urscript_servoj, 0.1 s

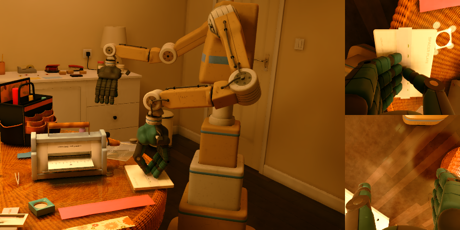R joints 51 12 46 14 -95 -84, 662 -241 887, 0 0 -100, 0 100 0, 156, tips 0 -96 181, 43 93 184, 14 93 184, -14 93 184, -43 93 184. L joints -26 50 111 46 -78 -143, 238 485 791, 2 1 -100, 88 47 2, 0, tips 0 14 180, 43 -12 184, 14 -12 184, -14 -12 184, -43 -12 184. Torso joints 607. Camera -71 1832 1362, 17 -95 -25, -98 -19 6
servoj([0.8881, 0.2080, 0.7970, 0.2424, -1.6542, -1.4744]) # right
rq_move(0) # right
set_thumb([0.000, -0.096, 0.181]) # right
set_index([0.043, 0.093, 0.184]) # right
set_middle([0.014, 0.093, 0.184]) # right
set_ring([-0.014, 0.093, 0.184]) # right
set_little([-0.043, 0.093, 0.184]) # right
servoj([-0.4478, 0.8693, 1.9442, 0.7951, -1.3604, -2.5000]) # left
rq_move(255) # left
set_thumb([0.000, 0.014, 0.180]) # left
set_index([0.043, -0.012, 0.184]) # left
set_middle([0.014, -0.012, 0.184]) # left
set_ring([-0.014, -0.012, 0.184]) # left
set_little([-0.043, -0.012, 0.184]) # left
set_torso([0.607])

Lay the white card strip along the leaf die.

servoj([-0.4462, 0.8656, 1.9463, 0.7858, -1.3602, -2.4979]) # left
set_thumb([0.000, 0.010, 0.179]) # left
set_index([0.043, -0.010, 0.183]) # left
set_middle([0.014, -0.010, 0.183]) # left
set_ring([-0.014, -0.010, 0.183]) # left
set_little([-0.043, -0.010, 0.183]) # left
